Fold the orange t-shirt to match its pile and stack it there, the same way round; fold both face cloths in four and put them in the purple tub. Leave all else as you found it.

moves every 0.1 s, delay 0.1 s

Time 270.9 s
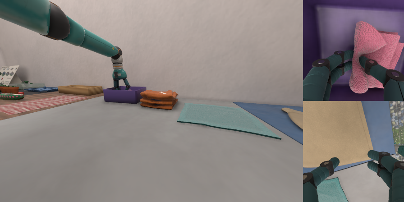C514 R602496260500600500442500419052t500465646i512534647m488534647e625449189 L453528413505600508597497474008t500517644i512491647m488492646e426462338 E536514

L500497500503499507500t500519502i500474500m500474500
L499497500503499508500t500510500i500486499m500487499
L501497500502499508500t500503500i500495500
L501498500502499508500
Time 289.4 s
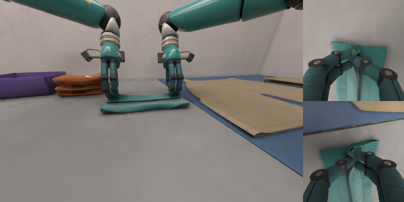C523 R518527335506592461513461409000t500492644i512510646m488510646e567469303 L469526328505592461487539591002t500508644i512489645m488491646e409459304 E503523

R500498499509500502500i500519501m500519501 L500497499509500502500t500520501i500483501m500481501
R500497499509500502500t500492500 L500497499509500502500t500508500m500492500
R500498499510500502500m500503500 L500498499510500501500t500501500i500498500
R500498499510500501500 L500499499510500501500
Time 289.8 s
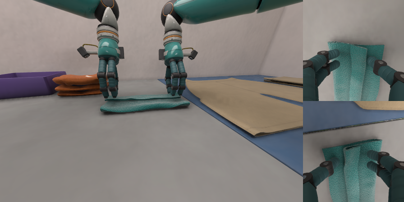C523 R518525335504597475514474404052t500464645i512533647m488534646e575466302 L469525327503597474486526596052t500535645i512466647m488466647e406455302 E503523

R500498499509500501500 L500498500510500502500
R500498500509500502500 L500498500510500502500
R500498500510500502500 L500498500510500501500
R500498500510500502500 L499498500509500501500
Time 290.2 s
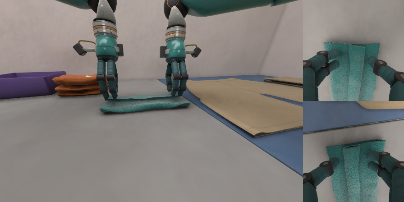C523 R518525335501599490515489402053t500464645i512534647m488534646e581465301 L469525327501599490486510598052t500535645i512466647m488466647e404453301 E503523

R499499500509500501500 L500499500509500501500e497493497
R500499500509500501500 L500499500510500502500
R500499500509500502500 L500499501510500502500
R500499500506500501500
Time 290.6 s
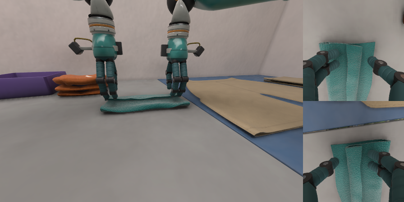C523 R518524335499600505515505401053t500464645i512534647m488534646e586464299 L469524328499600505486495599052t500535645i512466647m488466647e402450299 E503523

hold
L500500500
L500500500500500500500
L500500499501500500500
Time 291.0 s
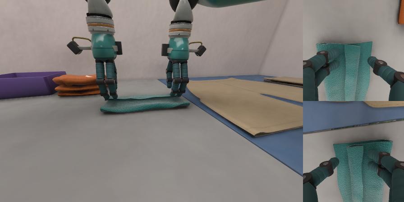C523 R518524335499599510514510402053t500464645i512534647m488534646e588464298 L469524328498600510486490598052t500535645i512466647m488466647e402449299 E503523

R500503499503500501500 L500503499504500500500
R499505499506500501500 L501506499506500501500
R499505499507500501500 L501507499507500501500
R499504499507500501500e505498498 L501505499508500501500
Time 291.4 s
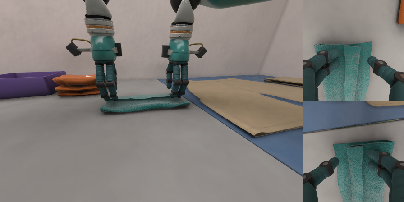C523 R518525335498599515514515402053t500464645i512534647m488534646e589464298 L469525328498599515486485598052t500535645i512466647m488466647e401450299 E503523

R499502499506500501500 L501503500507500501500
R499500501505500501500 L501501502505500500500
R499500505503500501500 L500500506503500500500
R499501508502500500500 L499500509
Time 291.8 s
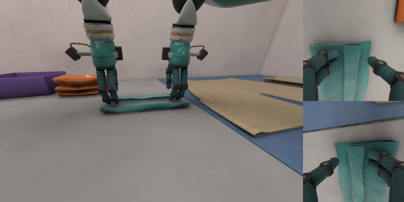C523 R517526336496597524514524404053t500464645i512534647m488534646e591464297 L469526328497597525486475596052t500535645i512466647m488466647e401450299 E503523

R498500511 L498500511501500501500
R498500513501500500500 L498500513
R498500514 L498500513501500500500e500498500
R498500513501500500500 L498500512e501498500
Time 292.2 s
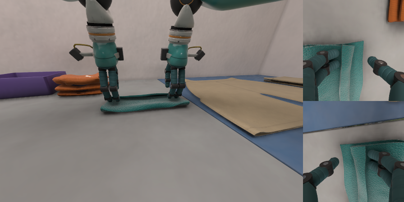C523 R517526340496597526514526405053t500464645i512534647m488534646e589464298 L469526333496596526486473595052t500535645i512466647m488466647e402451300 E503523

R498500511 L498500512501500500500
R499500511 L498500511
R499500512 L498500511
R498500511 L498500511
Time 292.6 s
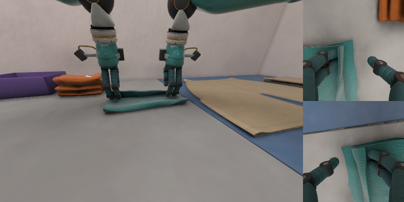C523 R516526345496596526514527405053t500464645i512534647m488534646e587464299 L468526338496596527486472595052t500535645i512466647m488466647e403450300 E503523

R498500511 L498500511
R499499511 L499500510
R499499511 L499500511
R498498511 L499498511
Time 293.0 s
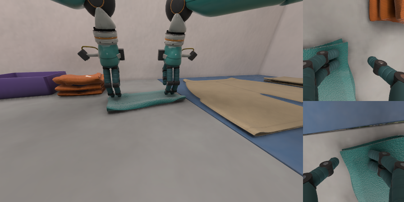C523 R515526350496596526514527405053t500464645i512534647m488534646e584465300 L467526343496596527486472595052t500535645i512466647m488466647e403451300 E503523

R498497510 L499497509
R499496508 L499496508
R499494505499500500500 L499494506499500500500
R499492503498500500500 L499492504497500499500
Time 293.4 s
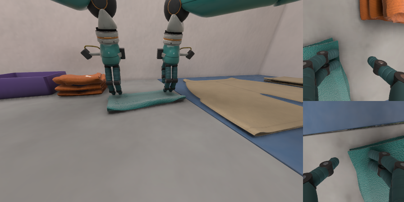C523 R515525355496596526514527405053t500464645i512534647m488534646e582465301 L467525347496596527486472595052t500535645i512466647m488466647e404451301 E503523

R500490503497500500500 L500490502497499499500
R500488502497500499500 L499487502497499500500
R500485502497500499500 L500485501496500500500
R500484501497500500500 L500484501
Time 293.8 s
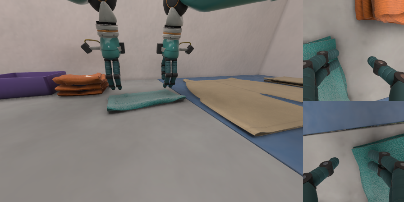C523 R514520356497597522514523404053t500464645i512534647m488534646e579463301 L466521349497597523485477596052t500535645i512466647m488466647e405450301 E503523

R500490500498500500500 L500490500498500499500
Le501496500
hold
hold
